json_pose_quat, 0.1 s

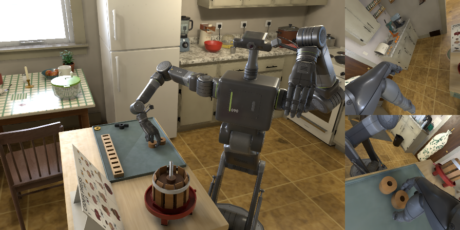R 142 -483 33, -1 -1 -100, 27 96 -1, 63, tips 15 6 125, 24 84 125, 6 85 126, -10 40 66, -21 39 59. L 529 213 591, 0 0 -100, -100 0 0, 96, tips 15 12 123, 21 -106 124, 4 -106 125, -13 -107 122, -28 -104 102. Base. Camera 1484 210 999, -82 -35 -46, -40 91 3
{"right": {"position": [0.142, -0.483, 0.033], "rotation": [0.002, -0.134, -0.991, 0.003], "gripper": 0.063, "thumb": [0.015, 0.006, 0.125], "index": [0.024, 0.084, 0.125], "middle": [0.006, 0.085, 0.126], "ring": [-0.010, 0.040, 0.066], "little": [-0.021, 0.039, 0.059]}, "left": {"position": [0.529, 0.213, 0.591], "rotation": [0.001, 0.708, -0.706, 0.000], "gripper": 0.096, "thumb": [0.015, 0.012, 0.123], "index": [0.021, -0.106, 0.124], "middle": [0.004, -0.106, 0.125], "ring": [-0.013, -0.107, 0.122], "little": [-0.028, -0.104, 0.102]}, "base": [0.000, 0.000, 0.000]}

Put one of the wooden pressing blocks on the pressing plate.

{"right": {"position": [0.143, -0.483, 0.028], "rotation": [0.001, -0.134, -0.991, 0.004], "gripper": 0.057, "thumb": [0.015, 0.009, 0.125], "index": [0.024, 0.079, 0.125], "middle": [0.006, 0.080, 0.126], "ring": [-0.010, 0.041, 0.066], "little": [-0.021, 0.039, 0.060]}}
